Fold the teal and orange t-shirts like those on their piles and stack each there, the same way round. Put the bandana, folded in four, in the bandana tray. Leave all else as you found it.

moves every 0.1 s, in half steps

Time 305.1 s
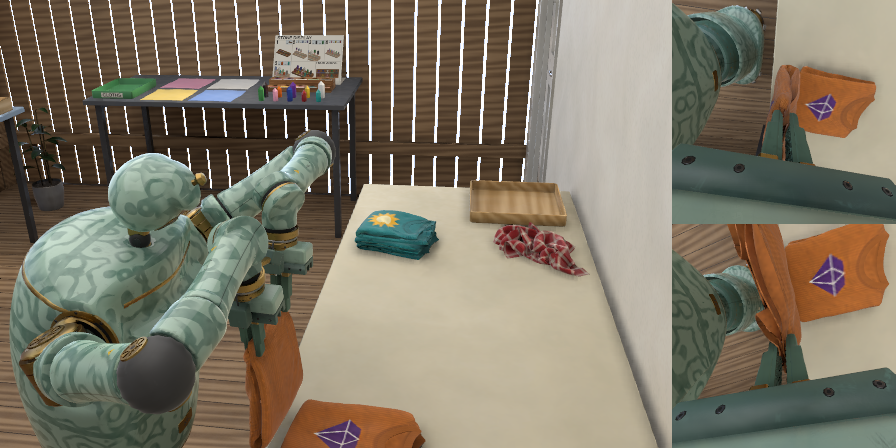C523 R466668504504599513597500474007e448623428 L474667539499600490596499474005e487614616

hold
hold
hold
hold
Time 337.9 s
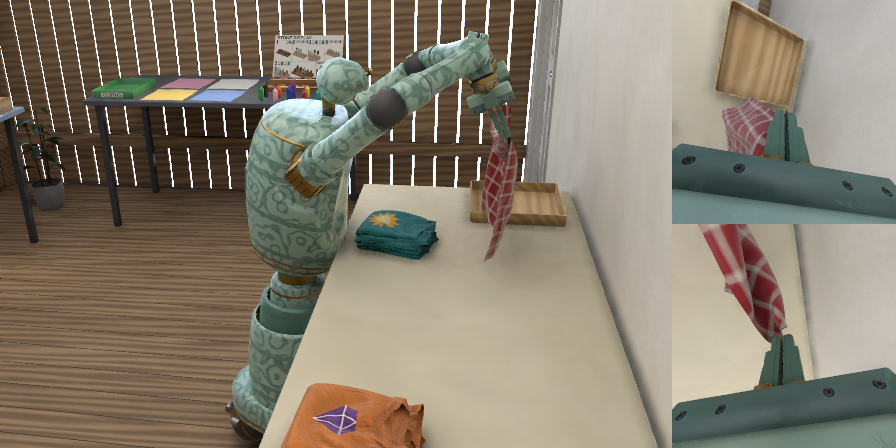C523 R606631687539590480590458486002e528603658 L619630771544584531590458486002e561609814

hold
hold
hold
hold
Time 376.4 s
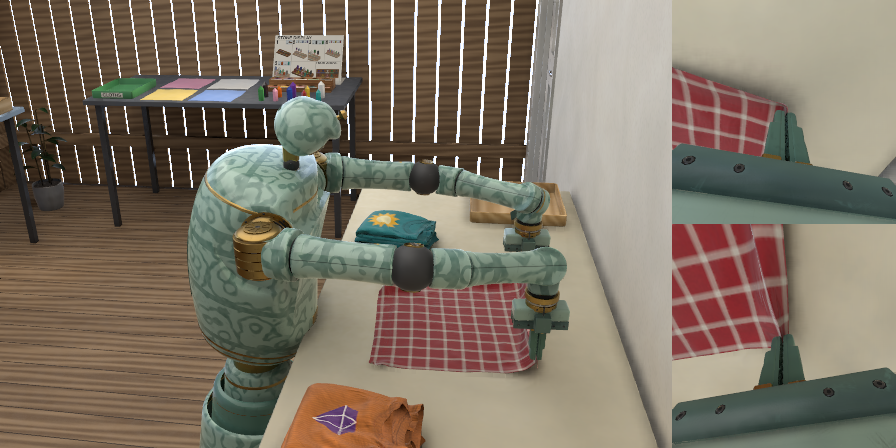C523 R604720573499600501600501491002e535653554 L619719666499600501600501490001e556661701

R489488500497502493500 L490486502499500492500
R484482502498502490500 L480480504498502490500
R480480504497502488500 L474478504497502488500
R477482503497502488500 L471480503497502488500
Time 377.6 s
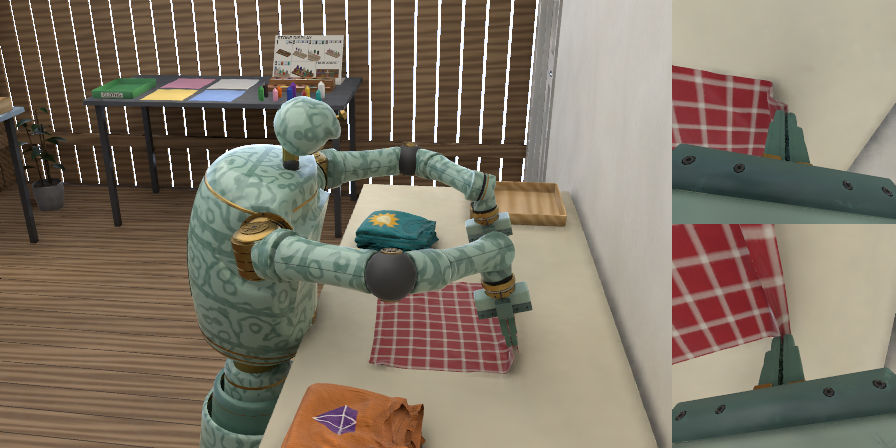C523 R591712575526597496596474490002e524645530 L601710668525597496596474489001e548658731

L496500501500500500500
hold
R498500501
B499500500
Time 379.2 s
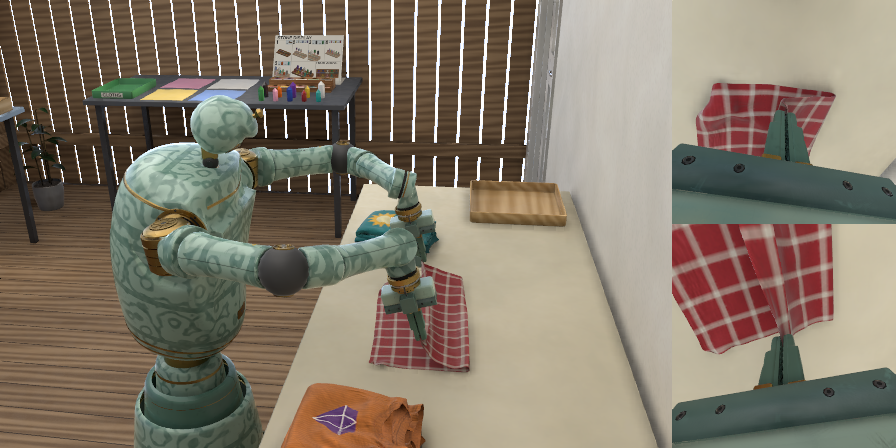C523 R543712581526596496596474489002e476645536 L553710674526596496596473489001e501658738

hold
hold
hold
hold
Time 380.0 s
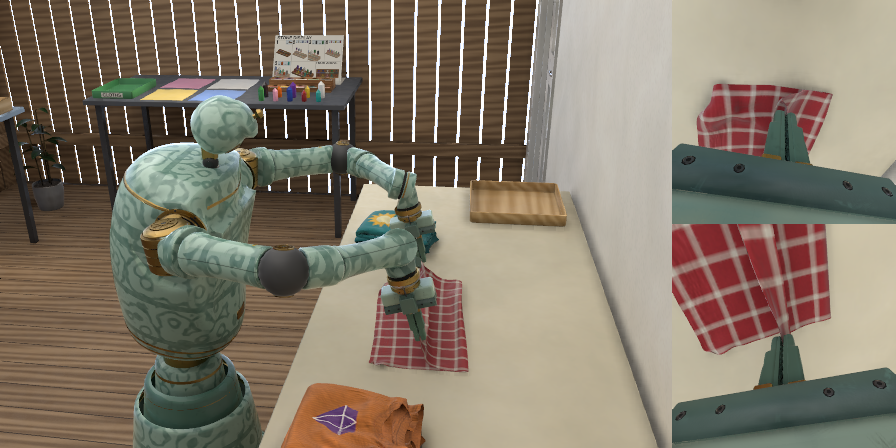C523 R543712581526597496596474489002e476645537 L554710674526597496596474489001e500658738

R492504501499500496500 L490504502500500494500
R484510502498500490500 L480508504498500490500
R474516504499500486500 L472512505498500484500
R467520504498500484500 L467516504496500480500
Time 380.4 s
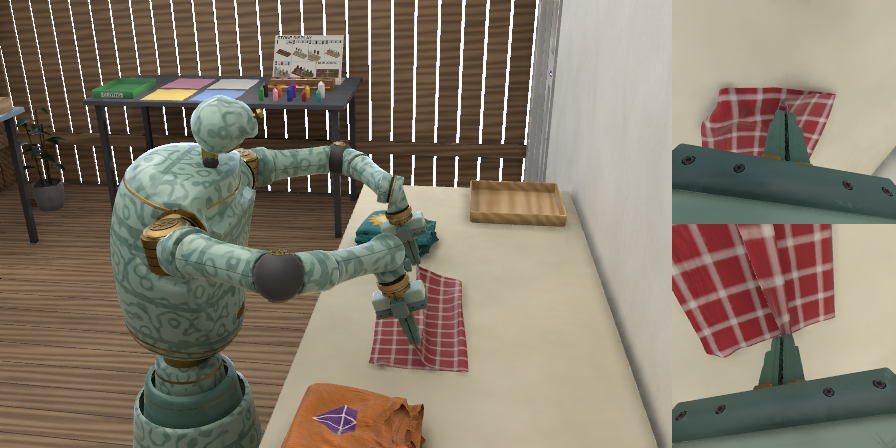C523 R540715582533594495594466489002e474646534 L549712674535594495593465490001e498660741

R467522504497500482500 L465518505496500480500
R472520505497500482500 L466516507496500480500
R474518504495500483500 L468516506498500479500
R474516504496500484500 L469516504497500482500
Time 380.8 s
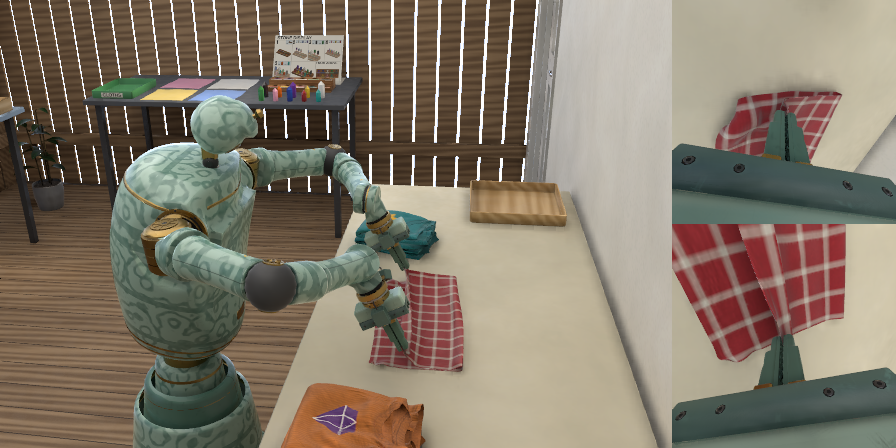C523 R533719583545589493588454491002e470649529 L542716675549587493587451491001e493664748

R475516503499500486500 L471514503498500484500
R475516503499500487500 L471514503498500484500
R478516504497500488500 L473514502499500486500
R480514504497500488500 L475514503497500486500
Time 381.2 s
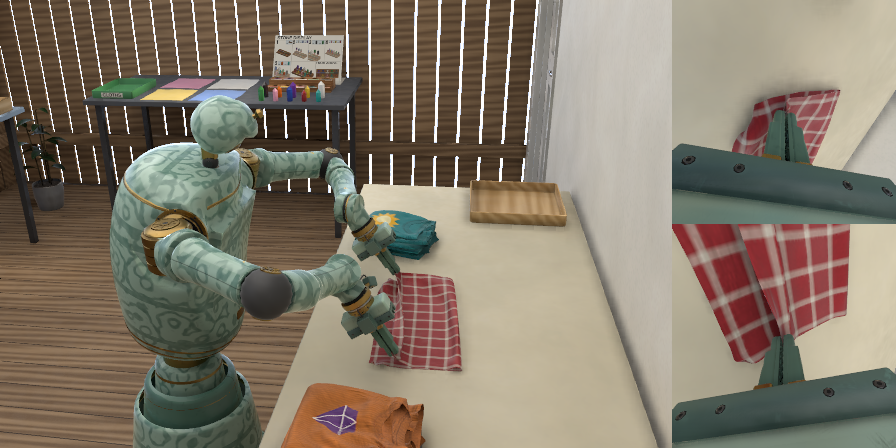C523 R529723584554584492583446491002e468652527 L536719676558581491581441492001e490667751

R482514503497500488500e499504498 L475514503497500486500
R482512503497500488500e503494503 L477512503499500486500
R486508503498500490500e512468514 L484508502499500487500
R490504502498500494500e514454520 L488506503499500492500
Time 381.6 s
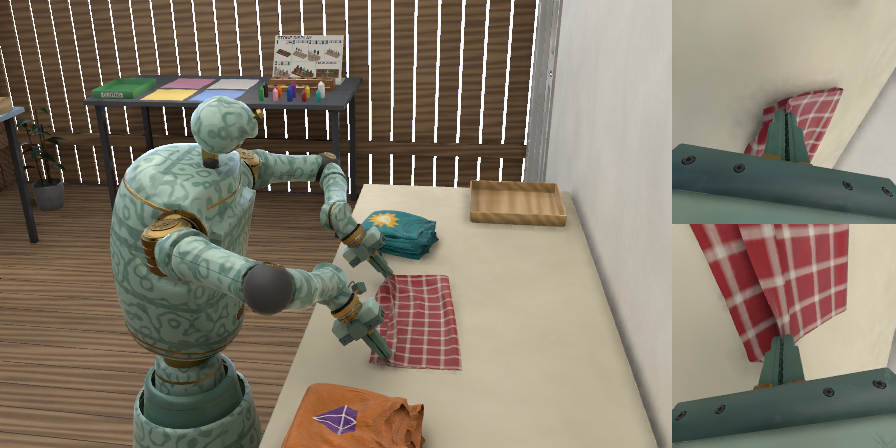C523 R525725584560579491579439492002e469650528 L532722676565575490575434493001e487671753

R496500500499500496500e511464517
R497500499
L499500498
hold
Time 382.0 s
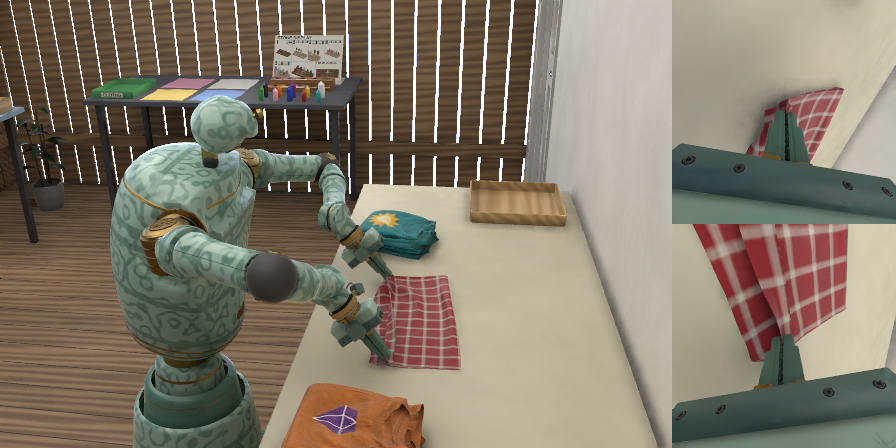C523 R525725584561579491578438492002e471645530 L532722676566574490574433493001e487672754

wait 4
R498498501
hold
hold
hold
R500498500500500500512 L500498500500500500513
R502496499500500500522 L501496502500500500522
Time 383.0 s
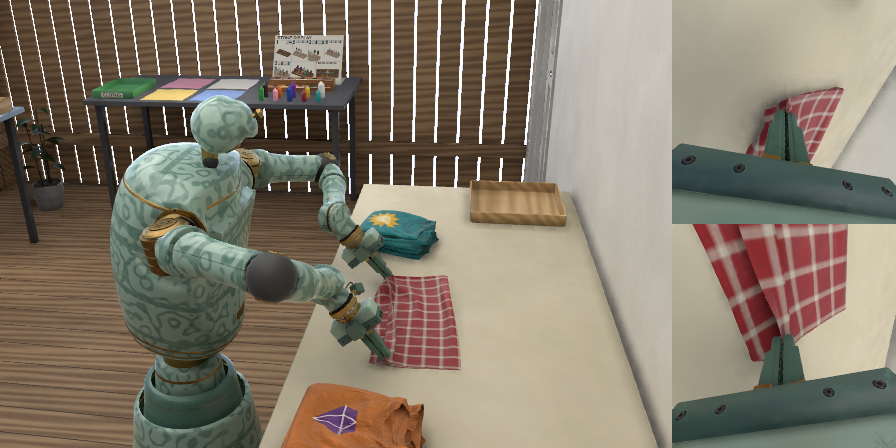C523 R525725584561579491578438492013e471645530 L532722676566575490574433493007e487671753

R504494499 L504494500
R506492500 L506492500
R508492499 L507492497
R508492499 L506494500
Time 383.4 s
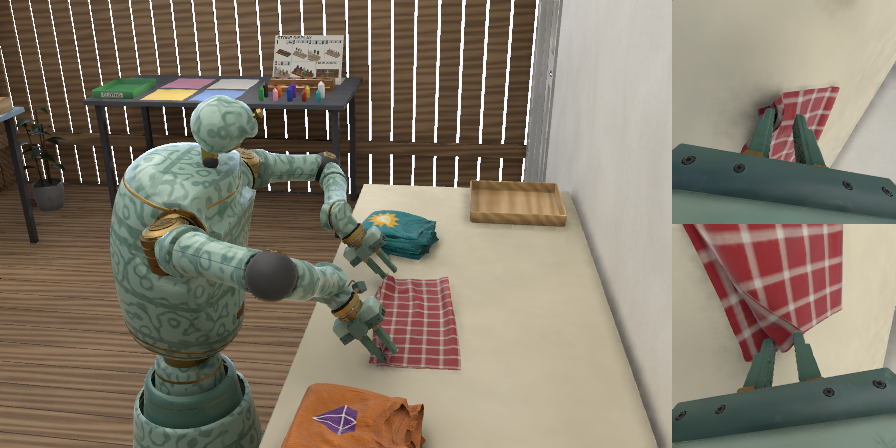C523 R526724584561579490578438492024e471644530 L533721676566574490574433493023e487671753

L504496500
hold
hold
hold
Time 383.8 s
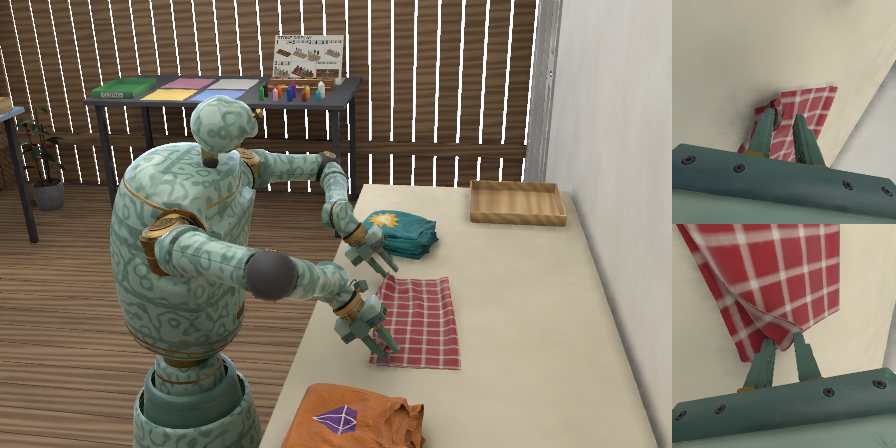C523 R527723584561579491578438492024e471644530 L534720676566575490574433493023e487670753

R492498501501500502500 L490496502
R484494502500500504500 L482494503501500502500
R475488503501500508500 L478490504500500506500
R471486503502500510500 L476486505501500508500
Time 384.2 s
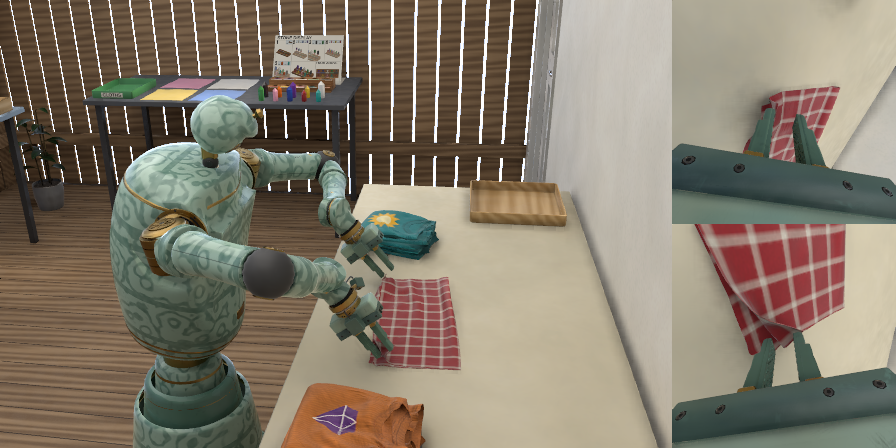C523 R523722584558581491581442492024e470643530 L530719677564576490576436493023e487670754

R472482505503500512500 L475482503502498510500
R471478507501500514503 L477480503503498512503
R473472507503500518500 L481474501504500520500
R473466509503500523500 L483470500505500528505
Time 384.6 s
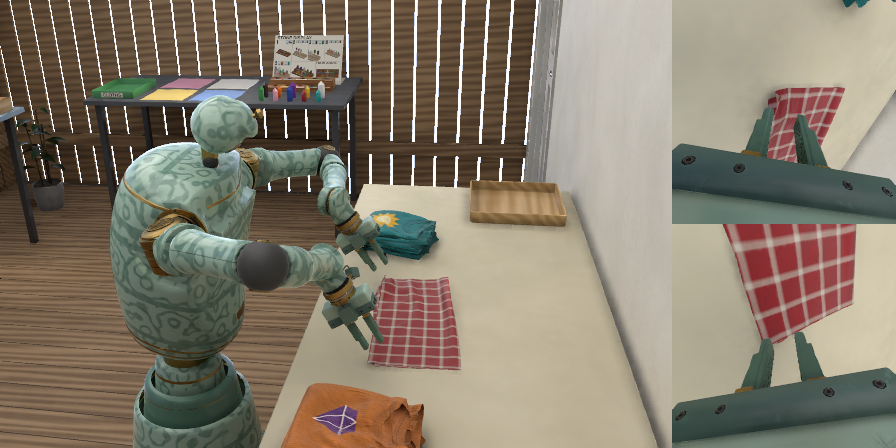C523 R517717585548588493587452491027e468638528 L526714678554584492583445492029e488666754

R473458509504500526500 L487464499506500530500
R476454510504500526503 L488460498506500530500
R481462507504500520500 L490464497503500525500
R487472505503500514500 L493474499502500516500
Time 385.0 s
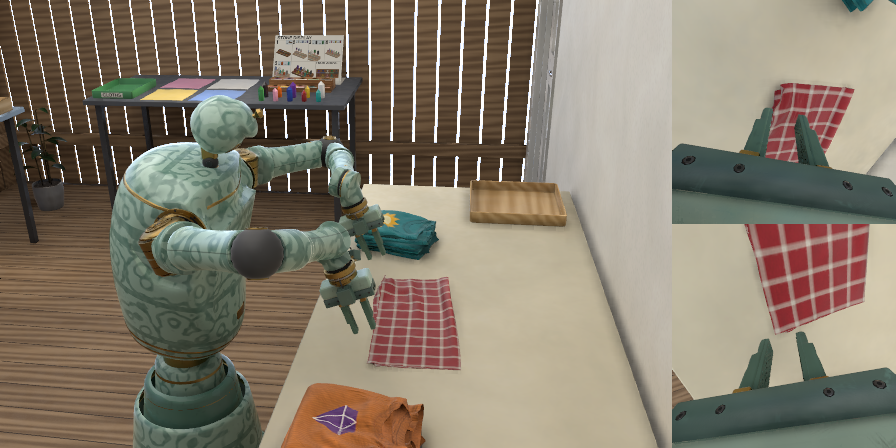C523 R513708587533594495594467490030e466632528 L524707677537593494592463491028e491658752

R493484503 L497486499502500510500
hold
hold
hold
hold
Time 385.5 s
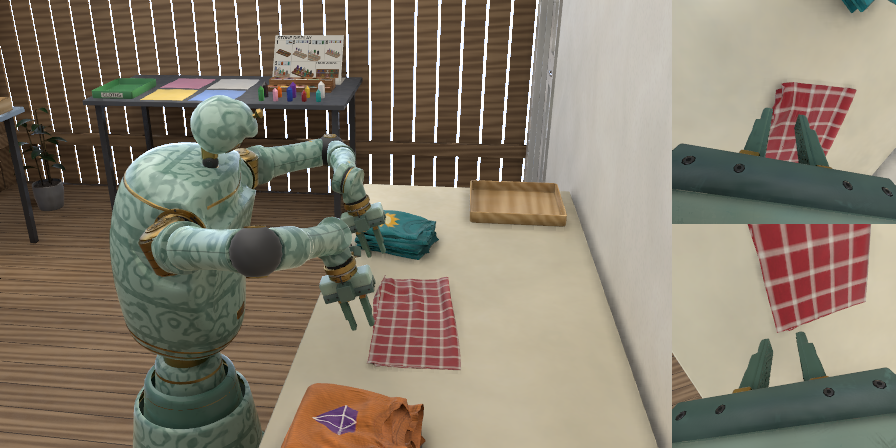C523 R512707587531595495594469490030e465631528 L524706677534594495593466490028e491656751

R494496511501506502500 L520498492501508502500
R487494522503514503500 L545494482504516505503
R485494532508522503500 L565492478506522509500
R481492540508528503503e521492526 L576492474508528510500
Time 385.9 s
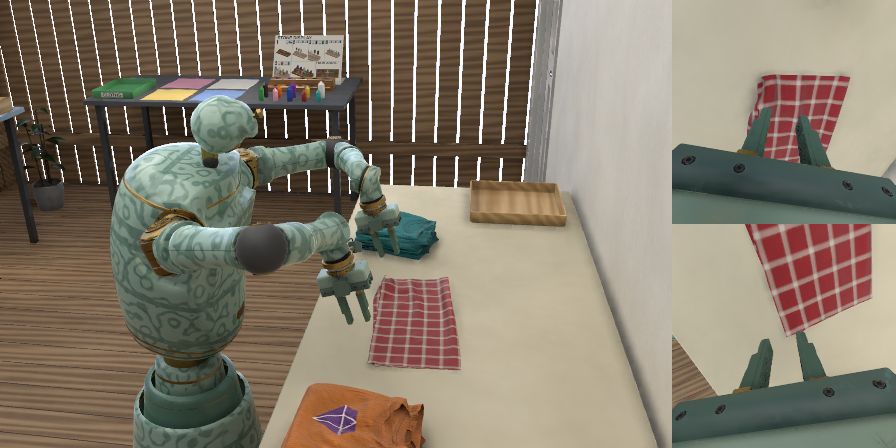C523 R510706592528596495593471477030e467631531 L534705673528596494593471477031e495657747

R480492547508530503500 L575492472508530510500
R481494549508530503500 L569492474508530510500
R481496551510530503500 L562494477508532510500
R481496551510530503500 L555496480507532508500
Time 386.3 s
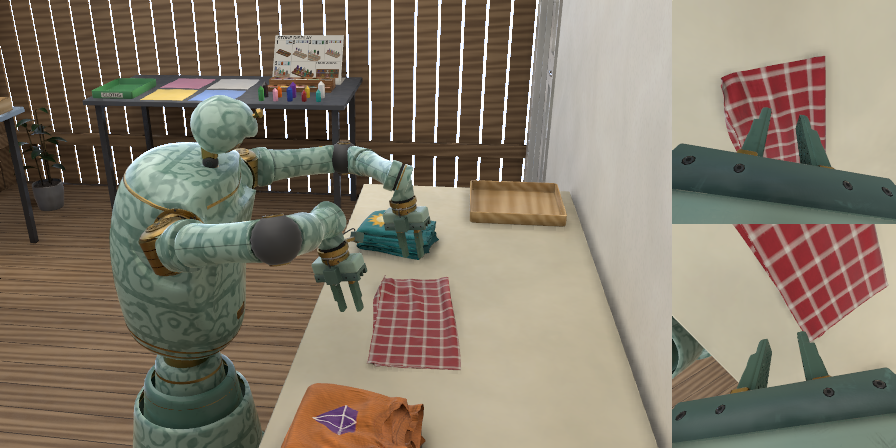C523 R506705603525597495586476455033e473630538 L549704668519598495587481454031e502657735

R482498552510530504500 L542498486507530508500
R485498553509530505500 L532498489508530510503
R485498555508530503500 L522498491508532510500
R485500555508530503503 L513498495507532508500
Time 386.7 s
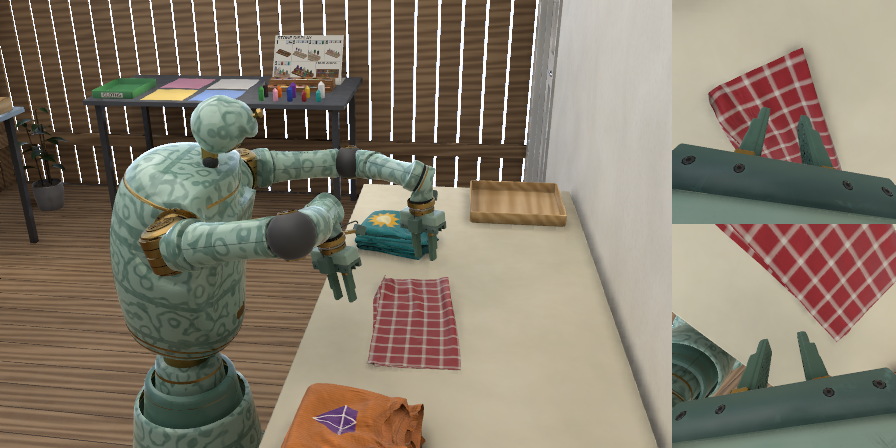C523 R502705615521598496574482435035e479632547 L555703666510599497575491434034e506657725

R486500557507530501500 L503498497503532507500
R487502559504530500500 L494500496499532507500
R490504560504530500500 L485504495496532506500
R490506562504532500500 L479508496496532506503
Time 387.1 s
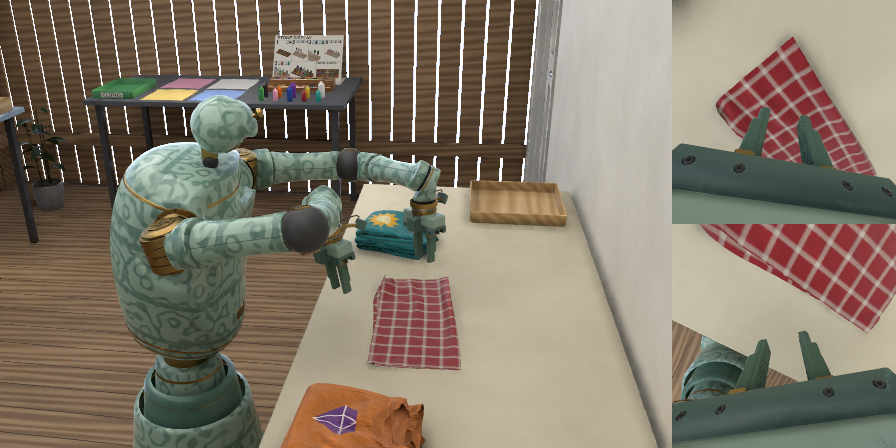C523 R500706628518598495556485419036e485635559 L554704665504600495557494418036e506659723

R491508564504532500500 L471510492496532506500
R492510566503530501503 L461512490496532506500
R493512568503530501500 L453514491497532508500
R493512569504532500500 L447516491497532508500
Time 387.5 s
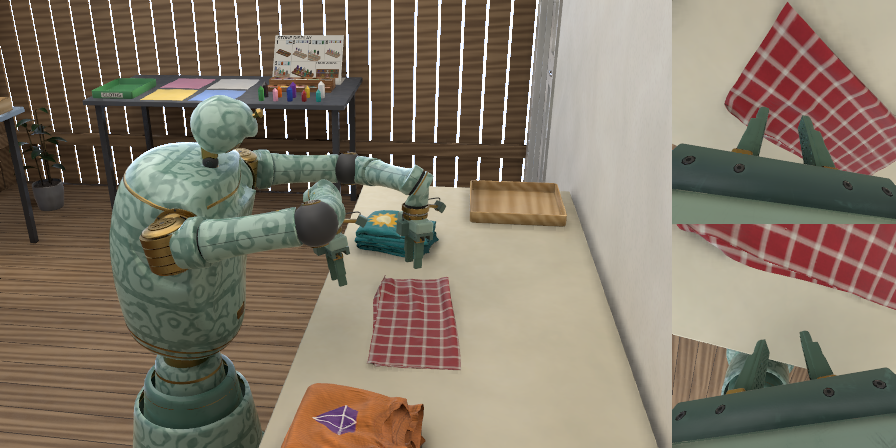C523 R498708642516598492535487407039e489638574 L545707663497600492536494407037e505662725

R494514571504532500500 L437516493497532508500
R497516568504530499500 L431518495497532508503
R496514555502522499500 L440514496496526506500
R499508539502516499500 L456510498498516505500
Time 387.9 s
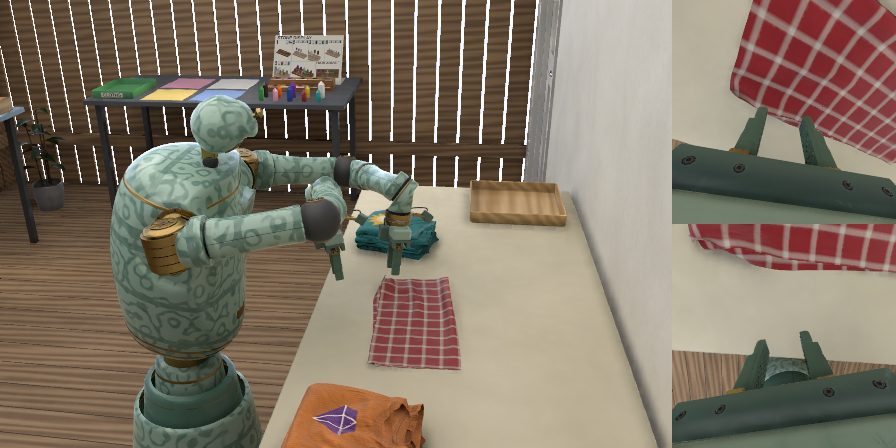C523 R498711656514599491516489402039e490643588 L532711662491599491516492402040e503666730

R499504520 L476504499499508503500
R500500504502502499500
hold
hold
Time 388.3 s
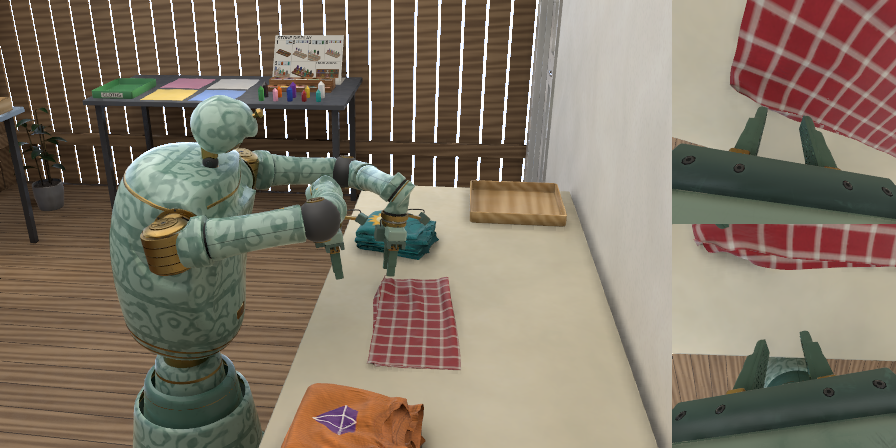C523 R498711657514599492514490402039e490644591 L530711662490599491514492401040e503666731

R498500501
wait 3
B501501499
B503505497
B506511494
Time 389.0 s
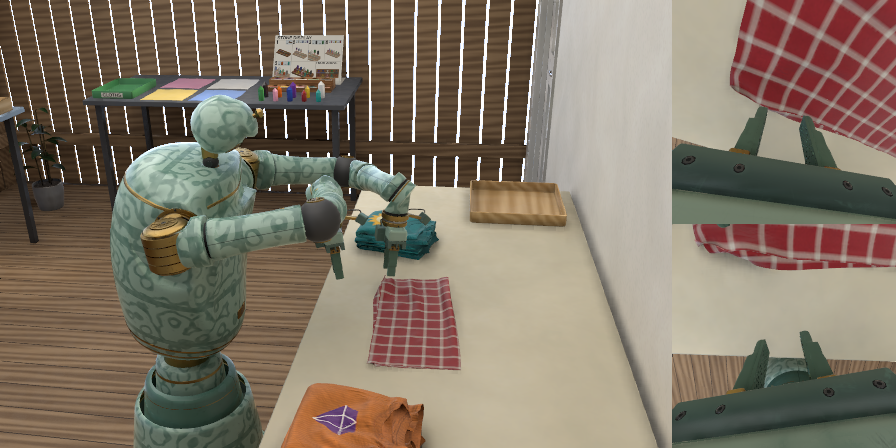C523 R498711657514599492514490401039e490644591 L531711662490599491513492401040e504666731

B510517491
B513522488
B516526485
B518529482
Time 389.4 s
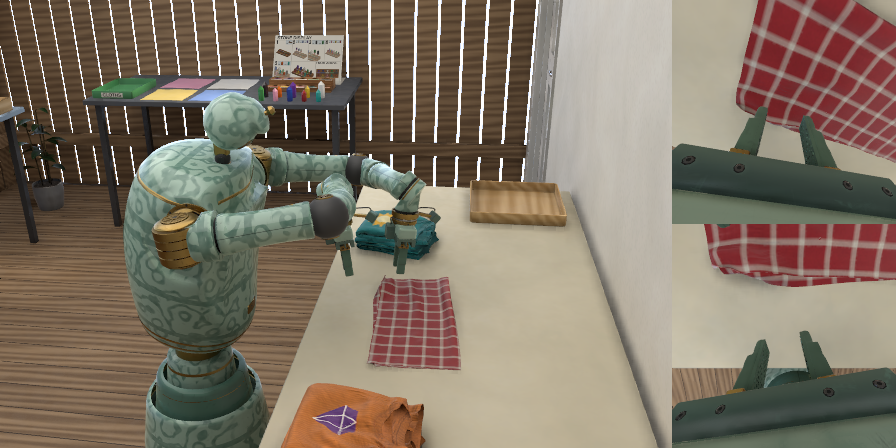C523 R505711662514599491510490401039e495644596 L538711665490599491510492401040e513666735

B520532481
B522535480
B522536480
B522536479
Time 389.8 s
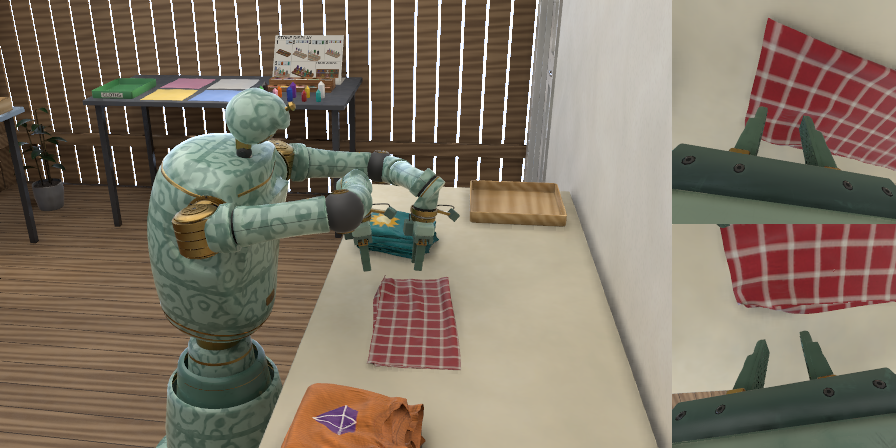C523 R518712668513599490504490401039e503644603 L551711670489599492504492400040e530666741

B522535480
B521533481
B519530483
B516527485
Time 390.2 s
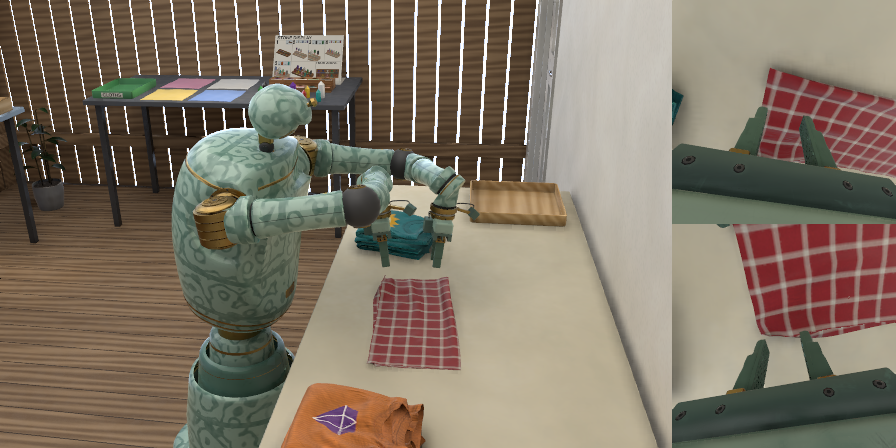C523 R530712674512599490499490401039e512644610 L563711673489599492498492400040e546666746

B513522487
B510517490
B507512494
B504506497
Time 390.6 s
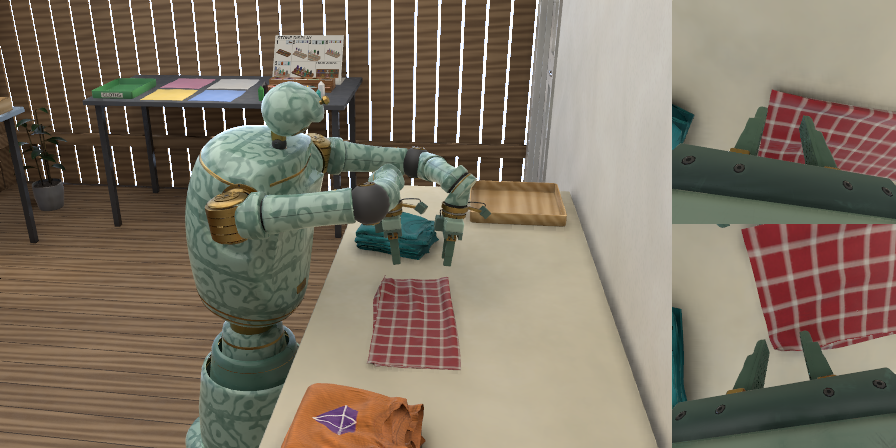C523 R537712677512599489495490401039e516644613 L570711675489599493495492400040e555666748

hold
hold
hold
hold
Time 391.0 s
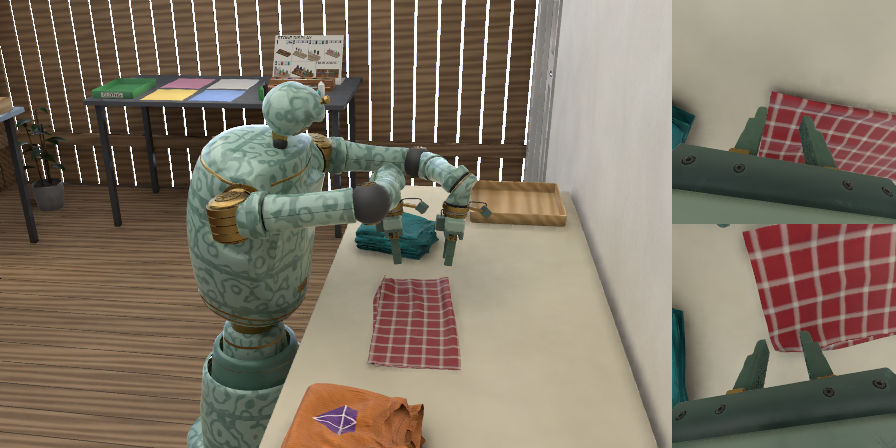C523 R537711677512599489495490401039e517644613 L570711675489599493495492400040e556666748

hold
hold
R498510501 L498508501
R499524503500500500503 L496520501500500500497
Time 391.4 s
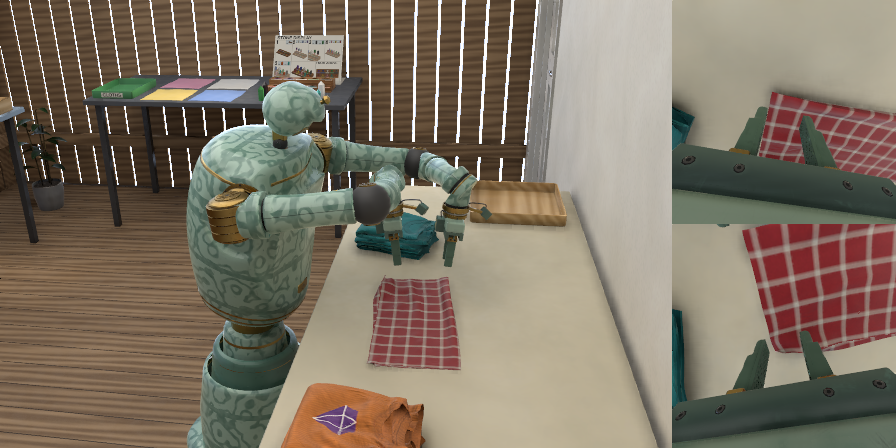C523 R537713677512599489495490401040e517644613 L570713675489599493495492400040e556667748

R500534504502500499500 L496530501502500499500
R500536504 L496534501
R497536503 L496534501
R497532503 L496530501
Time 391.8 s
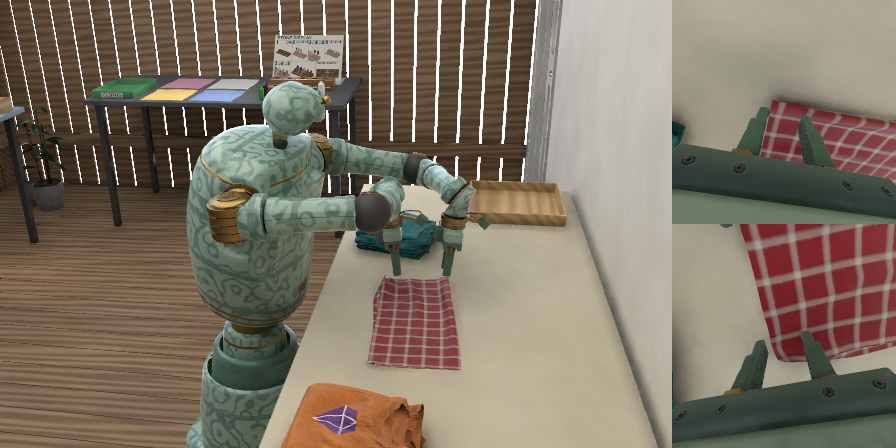C523 R537721678512599490495490401042e517649614 L569720675489599494495493400037e555671748

R498528501 L498526501
R499522498 L498522501
R500516500 L498516501
R501510502 L498510501
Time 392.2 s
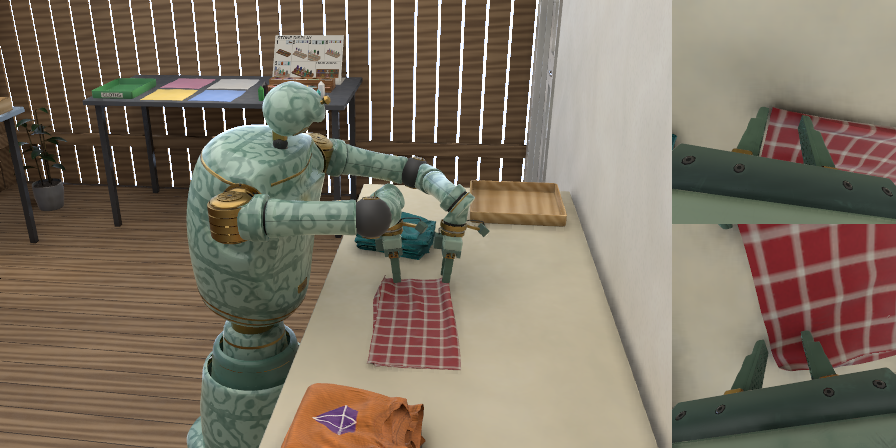C523 R537726678512599490495491401042e517653614 L569725676489599493495493400037e554674748

R498504501
hold
hold
L500500500
hold
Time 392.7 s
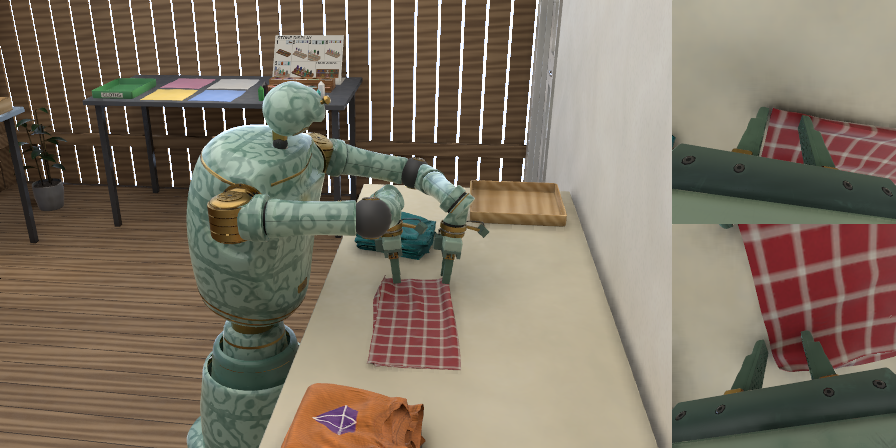C523 R537726678512599490495491401042e517653614 L569725675489599493495493400037e554675748

R500500500 L500502500503500501500
R502504499502500499500 L500504500
L498506501
R500504500 L498506501
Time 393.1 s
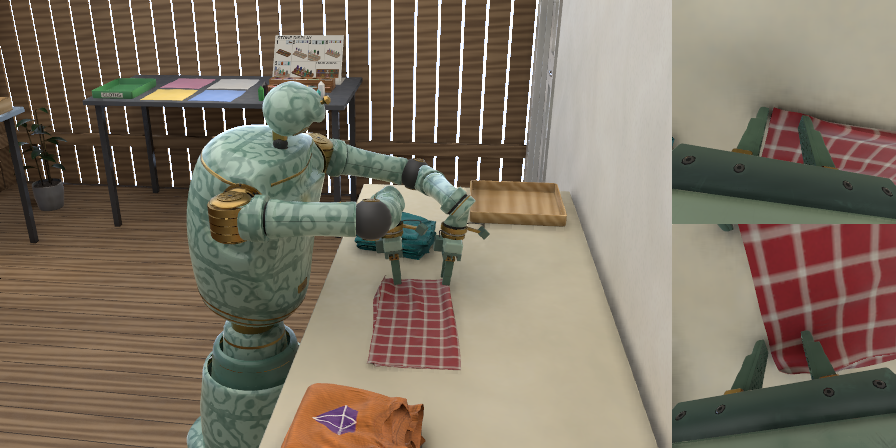C523 R537727678513599491495491400042e517654614 L569726676488599495495494400037e554675748

R500504500 L498504501
R500504500 L497504499
R500504500 L497506499
R498504501 L498506501
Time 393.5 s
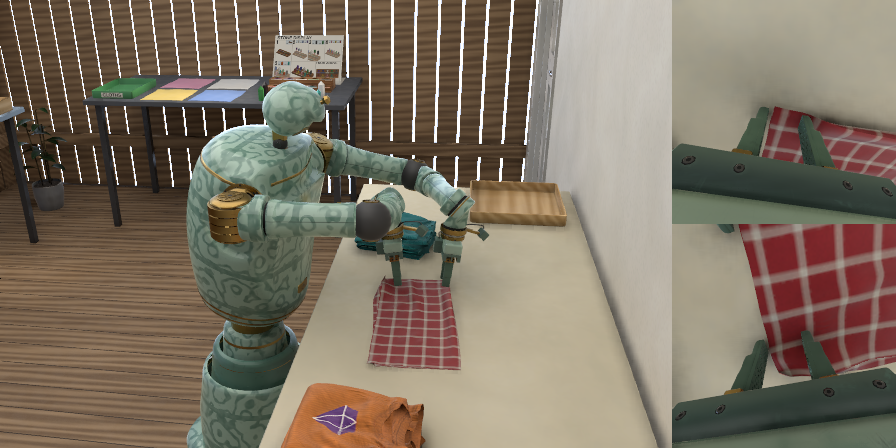C523 R537728678513599491495491400042e517654614 L569727675489599495495494400037e554676748

R500504500
R500506500
hold
R499504498
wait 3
R499504498497500499496 L499504498499498503497
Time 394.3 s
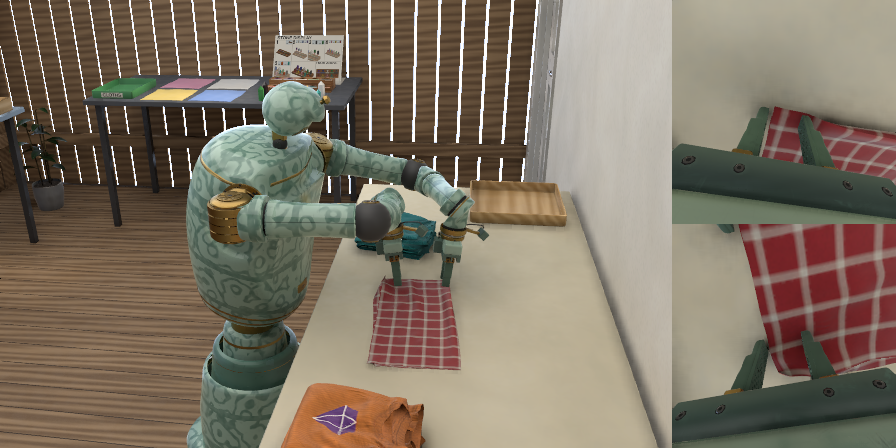C523 R537728678513599492495492400042e517655614 L569727675489599495495494400037e554676748

hold
R498504494498500501494 L499506496498500501495
R500504494498500501500 L498506494
R499504492498500501496 L497506493498500501496
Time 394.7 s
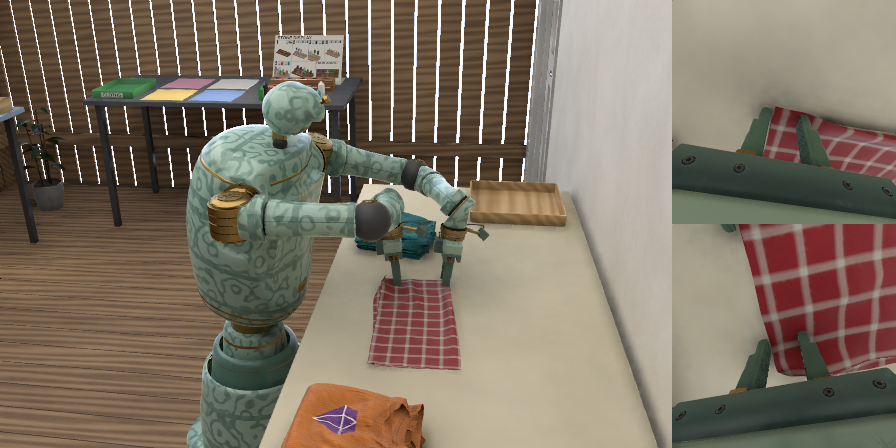C523 R537728678513599491495492400035e517654614 L569727676488599495496495400033e554675747

L499504492496500501500
R501506491496500501496 L499504492496500501496
R500506489 L498504490
R500504489496502500496 L498504490496502500496
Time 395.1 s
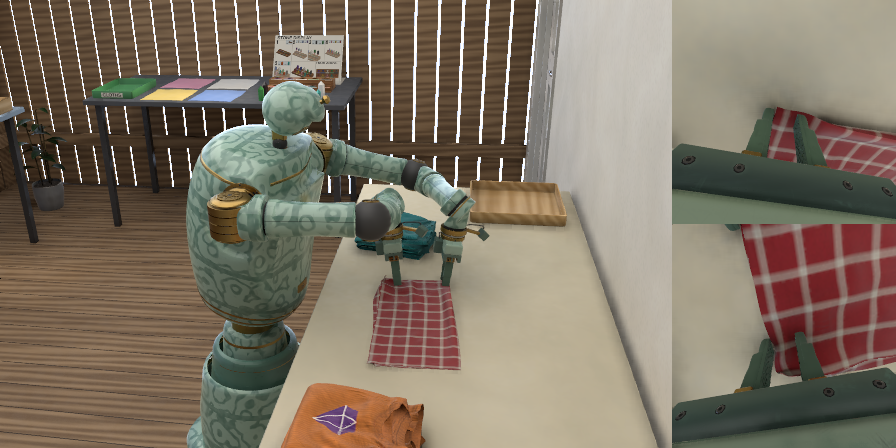C523 R537728677513599490496491401028e517654613 L569727675488599494496494400026e554676747

L498504490
R501504491497500499496 L499504492496500500496
R500506489 L499506492
R500506489496500501495 L499504492496500501496
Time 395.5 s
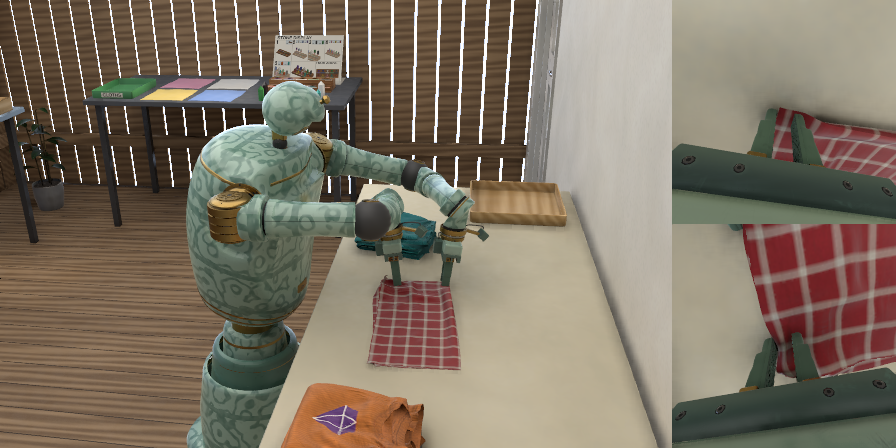C523 R537728676513599490495490401021e517654613 L569727674489599493496492400020e554676747

R500504489 L500504489
R500504489496500500496 L500504489496500501496
R502506488
R501506491 L500504494
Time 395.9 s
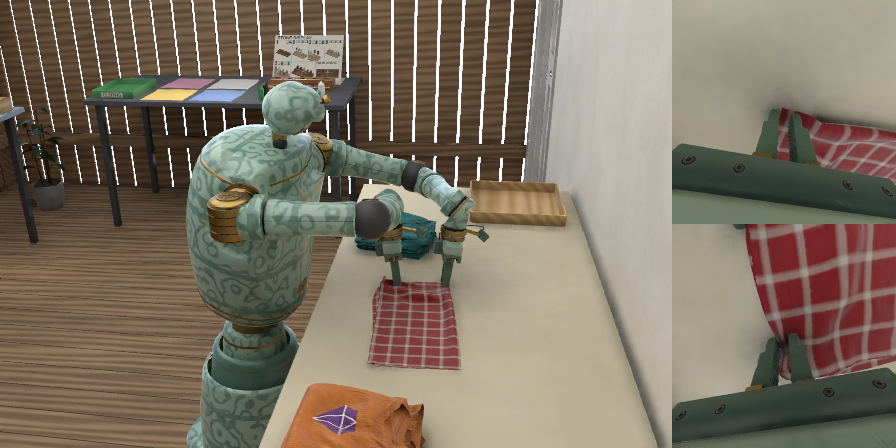C523 R537728675513598488496489401013e517654613 L569727673488599492496492400013e554676746

hold
hold
hold
R501506493496502501493 L500504494498500501493
R501506493496502501493 L500504494498500501493
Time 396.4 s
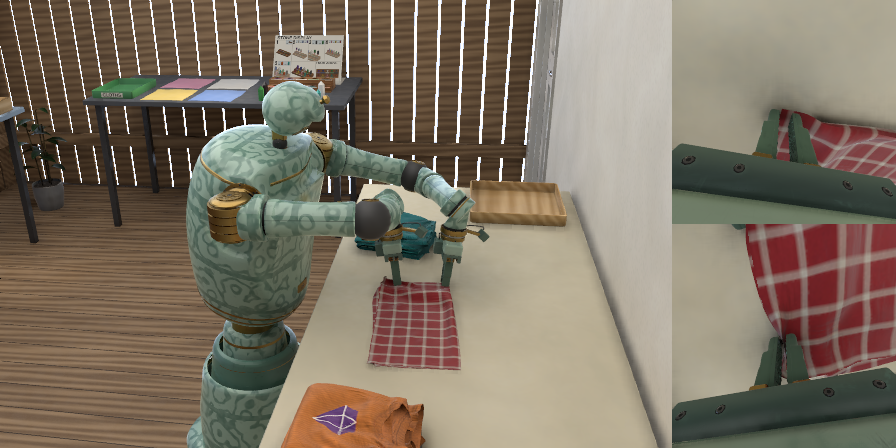C523 R537728675513598488495488401003e517654613 L569727673488599492496491400008e554676746

R500504496498500501495
L500504500498500501495
hold
L501506502500500500500
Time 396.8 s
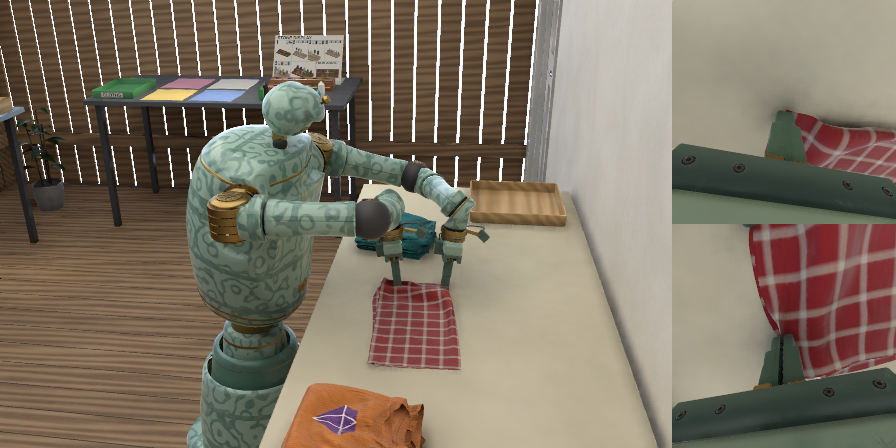C523 R537728674513598487495488401002e517653613 L569727672488599491496490401000e554677746

hold
hold
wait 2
L501496502506500498500
L500486500512502497536
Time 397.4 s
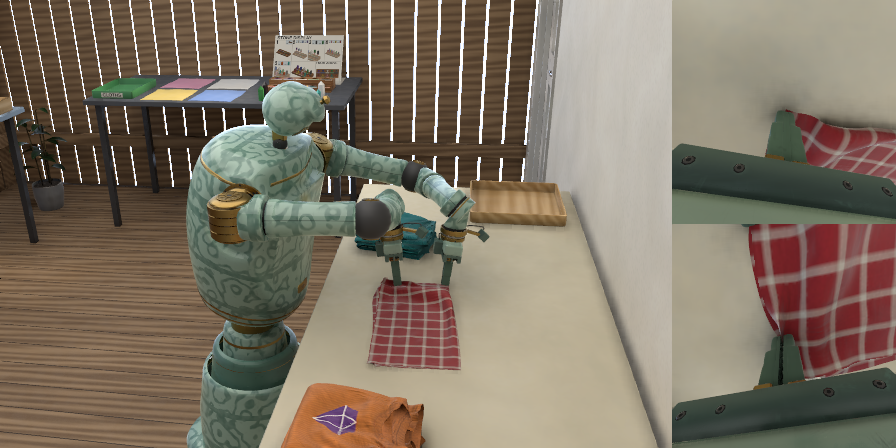C523 R537728674512598487495487401002e517653613 L569726672489599493495493400000e554676746

L500478494514502497500
L501478491515500494500
L499484492511500496500
L498492490
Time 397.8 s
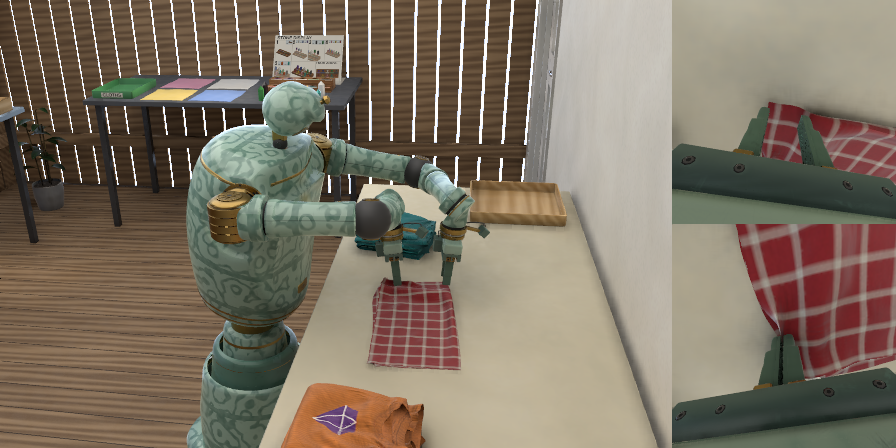C523 R537728674512598487495487401002e517653613 L569723670491600502495501400036e556671740

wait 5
L500500500
hold
hold
L498506501
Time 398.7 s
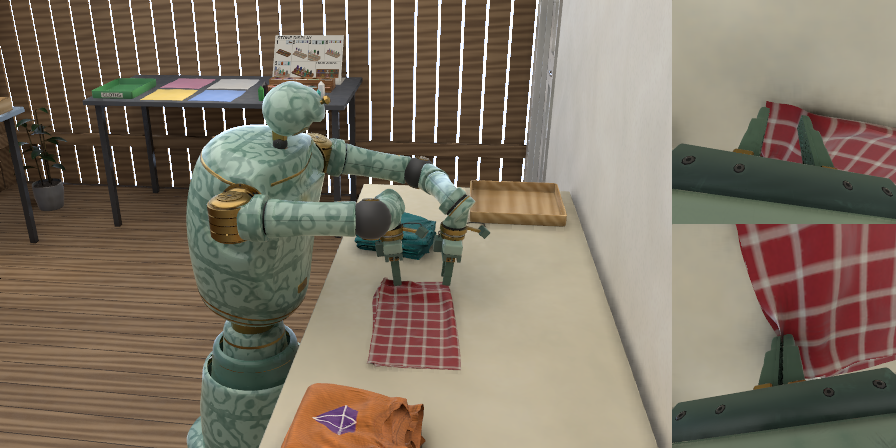C523 R537728674512598487495487401002e517653613 L569723670491600502495501400036e556671739

L497512499499498503500
L497514499
L497512499
L498508501
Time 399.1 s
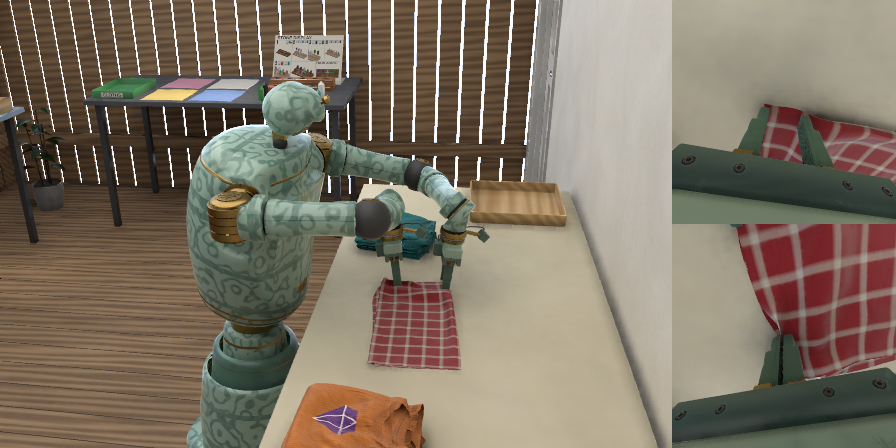C523 R537728674512598487495487401002e517653613 L568726670490599501496501400036e556673739

hold
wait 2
L498502501
L496504501500502500500
L496506501
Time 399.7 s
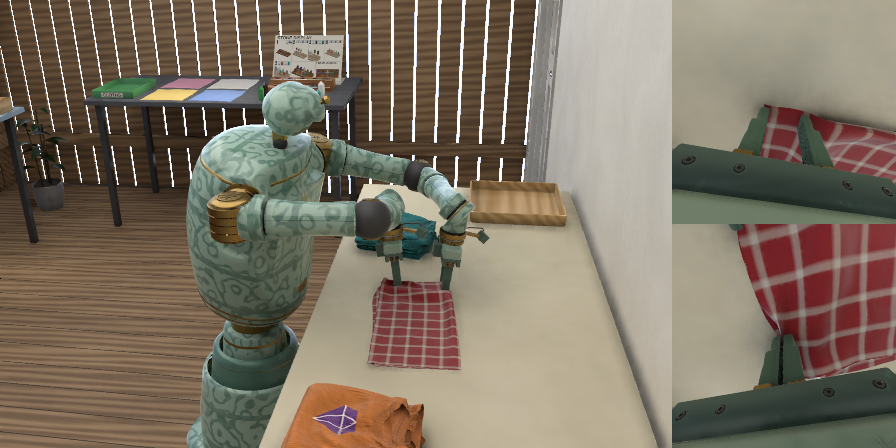C523 R537728674512598487495487401002e517653613 L568726670490599501495501400036e555673740

L498506501
L500506500
L500506500
L498508501
hold
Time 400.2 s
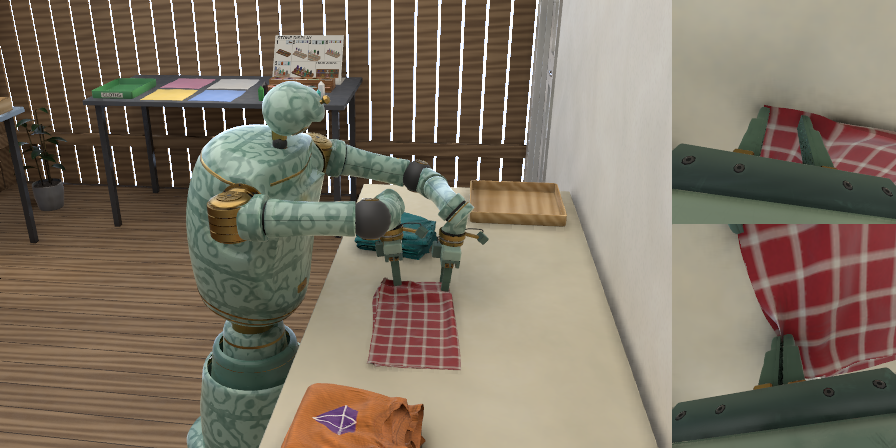C523 R537728674513598487495487401002e517653613 L568727670490600501495500400036e555674740

L498506501
hold
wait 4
L500506500501500502496
hold
